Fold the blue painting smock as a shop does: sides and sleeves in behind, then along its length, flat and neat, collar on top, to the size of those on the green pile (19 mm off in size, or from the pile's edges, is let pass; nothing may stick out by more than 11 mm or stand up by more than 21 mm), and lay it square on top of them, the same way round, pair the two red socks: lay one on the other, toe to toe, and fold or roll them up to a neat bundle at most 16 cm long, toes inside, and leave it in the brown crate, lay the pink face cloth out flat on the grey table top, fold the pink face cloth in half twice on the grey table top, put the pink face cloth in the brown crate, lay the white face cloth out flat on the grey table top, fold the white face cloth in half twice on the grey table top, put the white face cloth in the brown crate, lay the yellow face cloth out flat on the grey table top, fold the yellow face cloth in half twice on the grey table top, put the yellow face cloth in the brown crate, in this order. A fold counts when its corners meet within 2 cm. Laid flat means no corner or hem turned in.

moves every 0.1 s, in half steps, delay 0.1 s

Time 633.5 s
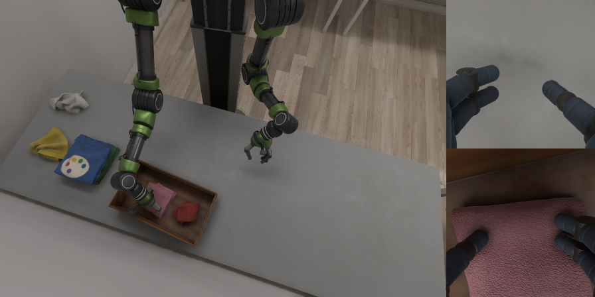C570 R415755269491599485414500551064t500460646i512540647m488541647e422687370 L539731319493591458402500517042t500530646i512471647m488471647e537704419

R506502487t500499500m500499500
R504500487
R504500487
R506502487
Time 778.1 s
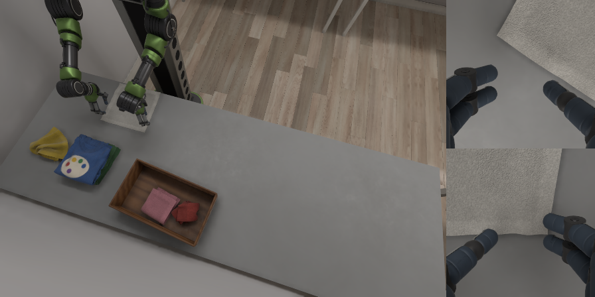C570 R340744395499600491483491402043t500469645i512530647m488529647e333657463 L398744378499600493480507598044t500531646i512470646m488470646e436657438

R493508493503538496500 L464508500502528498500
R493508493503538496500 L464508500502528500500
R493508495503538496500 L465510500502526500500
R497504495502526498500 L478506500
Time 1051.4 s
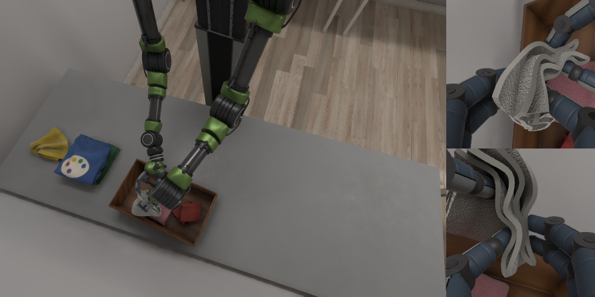C570 R416722277464499407416457533007t500487647i512512647m488511648e430677413 L424711267431567473531561573009t500515645i512488645m488490645e504661342

R498498500505488509500 L504500501495500503500
R496496499508484514500 L506502501493500503500
R496496499508482514500 L508502501493500503500
R494498499508482514500 L508502501491500503500
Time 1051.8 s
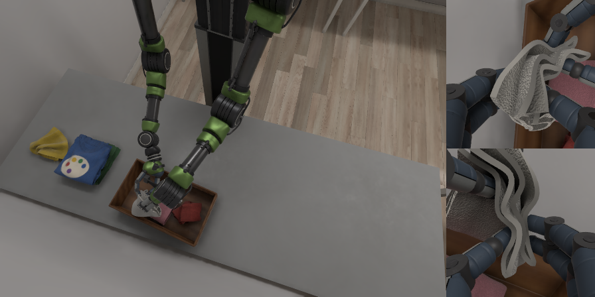C570 R416721277471500404417451526007t500487647i512512647m488511648e429677413 L424711267430565471530564571009t500515645i512488645m488490645e505662343

R494498497508482514500 L506500499491500505500
R494498497509482516500 L506502499493500505500
R496498497509482516500 L508502499493500503500
R496496497509484516500 L508502499493500503500
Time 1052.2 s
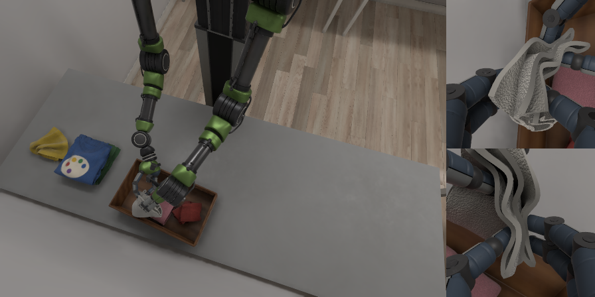C570 R415721276482502402419443514007t500487647i512512647m488510648e428677412 L425712267428562468529567568009t500515645i512488645m488490645e506664345

R496494497507484515500 L506500501491500503500
R496494497507484515500 L506500501493500503500
R496494497509484516500 L506502501493500505500
R496494497509484516500 L508502501493500505500
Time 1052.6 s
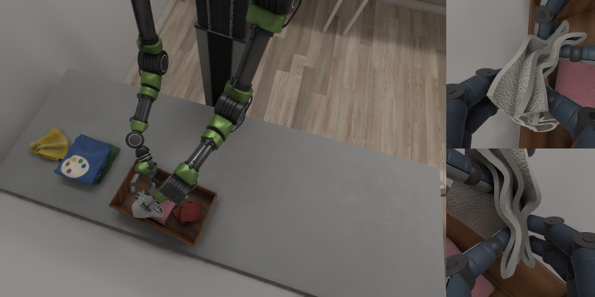C570 R414721275491506401424435503007t500487647i512512647m488510648e427676410 L426712266428560466528571565009t500515645i512488646m488489645e508665347

R496494497509484516500 L508502501491500503500
R496494497509484516500 L506500499491500503500i500507498
R496494497509484516500 L506500499493500503500
R496494497509486516500 L508502499493500505500
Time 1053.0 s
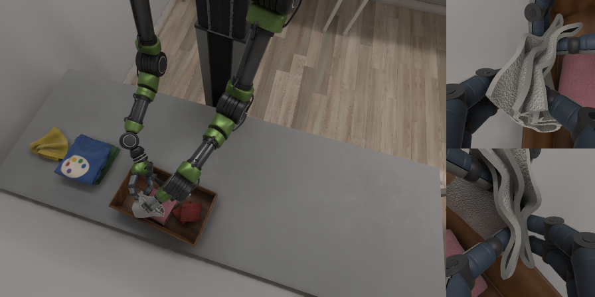C570 R414720274501511401431428492007t500487647i512512647m488510647e425676408 L427713266426557463526574562009t500514645i512488646m488489645e509667349

R498492498509486518500 L508502501493500505500t500491496
R498492498509486518500 L508500501491500503500
R498490498509486518500 L506500499491500503500
R498492498509486518500 L506502499493502503500
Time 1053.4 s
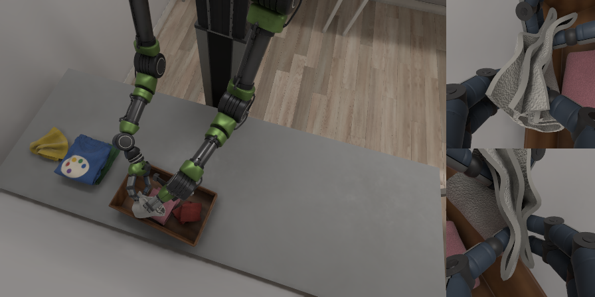C570 R413719274509518402442421481007t500487647i512512647m488510647e424675405 L428714265425553460524578558009t500514645i512488646m488489645e511668351

R498492498509486518500 L508502501493502503500
R498492498509486518500 L508502501493500503500
R498490498511486518500 L508500499491500503500
R500490498511488518500 L508500499491500505500
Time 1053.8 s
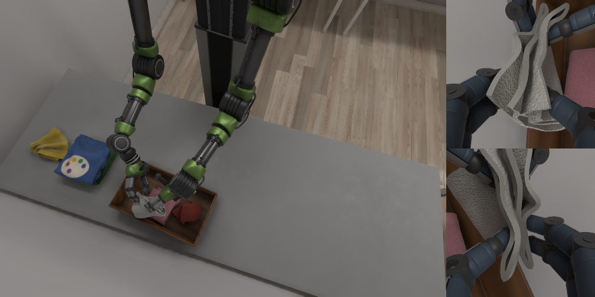C570 R413718273514523404451417473007t500487647i512512647m488510647e423674403 L429714265424550459523580555009t500514644i512488646m488489645e512669352

R502490498511488518500 L508500499
R502490498509488518500 L510502500493500503500
R500490498509488518500 L508500499493500503500
R500492498511488518500 L508502499491500503500
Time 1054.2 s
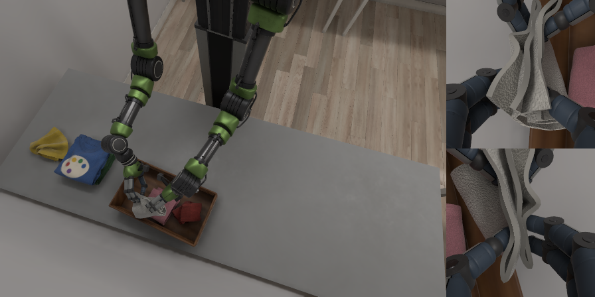C570 R414717272518531407463414464007t500487647i512512647m488510647e422673401 L430715265423547457522583551008t500514644i512488646m488489646e513670354

R502492498511488518500 L508502499491500503500
R502490498511488518500 L510502500491500503500
R502490498509488518500 L510502500493500503500
R500492500506492513500 L508500499495500503500t500491497
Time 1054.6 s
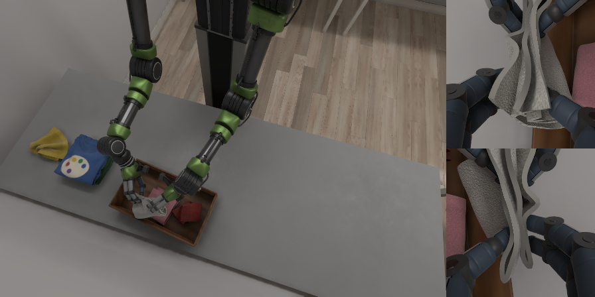C570 R414716272522540411477413455007t500487647i512512647m488510647e422671397 L431715265422543455520586547009t500514644i512488646m488489646e515671356

hold
hold
hold
R495504503500498500500 L499504504500496500500
R491510505500494500500 L497510508500494500500
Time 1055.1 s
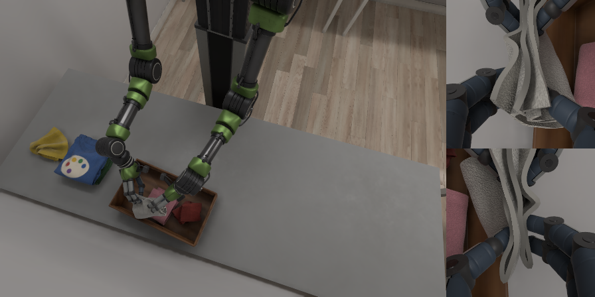C570 R414716271522542412480413454007t500487647i512512647m488510647e422671396 L431715264421542455519587546009t500514645i512487646m488489646e515671356

R487514504500492500500 L492516509500492500500
R487516504500492500500 L492518509500492500500
R487518504500492500500 L492518509500490500500
R487518504500492500500 L492518509500490500500
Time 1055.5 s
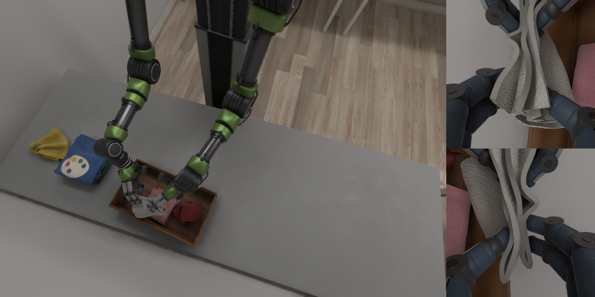C570 R413718272525542413482414453006t500487647i512512647m488510647e421670394 L430718265423542452517587547008t500514645i512487646m488489646e515672358

R489518504500492500500 L494520509
R491518503 L497520508500494500500
R493522503500496500500 L497522506i500508497
R493522503500496502500 L497522504500496498500
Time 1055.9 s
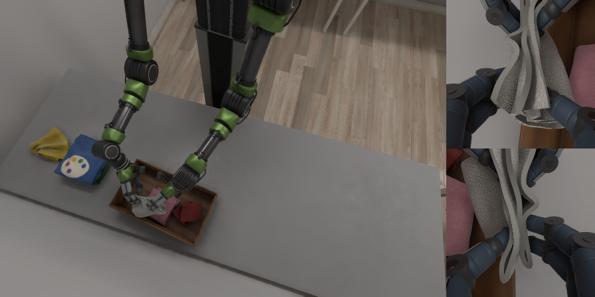C570 R411722272529542414484414452006t500487647i512512647m488510647e419669392 L428721266425542448515587548008t500514645i512487646m488489646e514672359

R494522501500496502500 L497522504500496500500
R496520501 L499522504500496500500
R498512502500498500500
hold
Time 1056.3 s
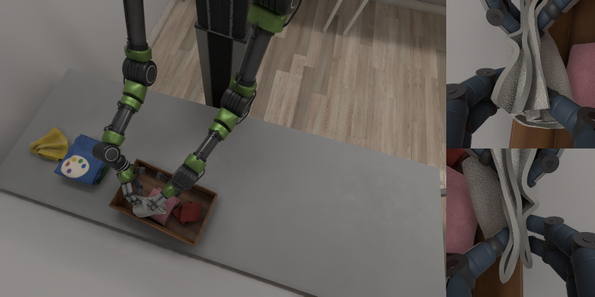C570 R410726272531542415486414452006t500487647i512512647m488510647e418668391 L427726267427542446514587548008t500514645i512487646m488489646e514672359

hold
hold
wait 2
R503506507502502498500 L505506505502502498500
R506512513506504499500 L509514508507504497500
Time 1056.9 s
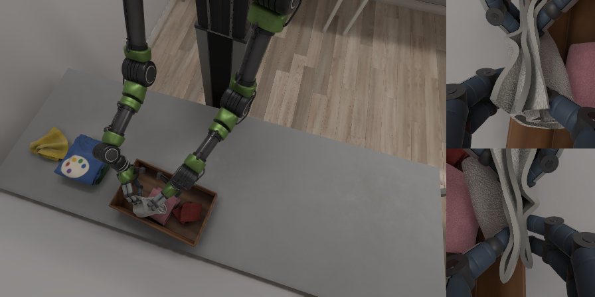C570 R410727272532542415486414452006t500487647i512512647m488510647e418668390 L427727267427542446514587548008t500514645i512487646m488489646e514672359

R509518516509506497500 L510518512509504497500
R511518516509506497500 L512518512509504497500
R509518516509506497500 L512518512509506497500
R509518518509504497500 L512518512509506495500
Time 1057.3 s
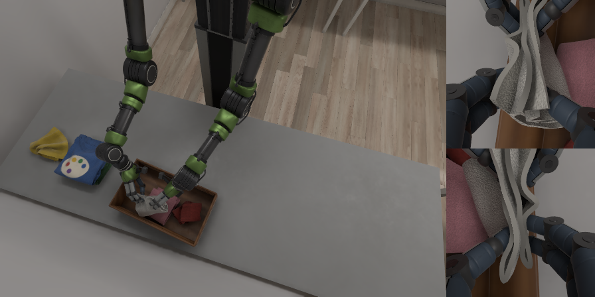C570 R411730274529547416482417447006t500487647i512512647m488510647e419669392 L428730269426546451517584552008t500514645i512487646m488489646e514671358

R509516516509504497500 L510516512509506495500
R509516516509504495500 L510516510509504495500
R509516516509506495500 L510516510511504496500
R509516516509504495500 L512514510511504496500
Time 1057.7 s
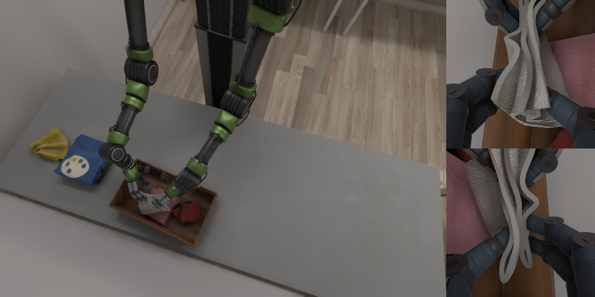C570 R413734277528550418479420444007t500487647i512512647m488510647e419669392 L430734271426550456521580556009t500514645i512488646m488489646e513671356

R511514516509504497500 L512514510509504495500
R512514514509504497500 L512514512509504495500
R511514516509504497500 L512514510509504497500
R509514516511504496500 L510514510511504498500
